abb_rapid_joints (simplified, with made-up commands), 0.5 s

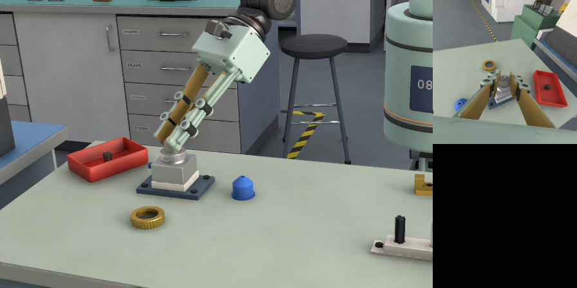R joints 30 46 128 -1 -45 0, 771 -417 111, 68 -37 -64, -48 -88 0, 28. Torso joints 156. Camera 1909 164 608, -85 -37 -38, -37 93 -6
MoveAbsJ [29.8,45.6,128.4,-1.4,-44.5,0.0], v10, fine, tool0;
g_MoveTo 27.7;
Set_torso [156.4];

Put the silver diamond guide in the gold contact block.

MoveAbsJ [29.8,47.8,130.6,-1.3,-53.5,0.0], v20, fine, tool0;
g_MoveTo 21.9;
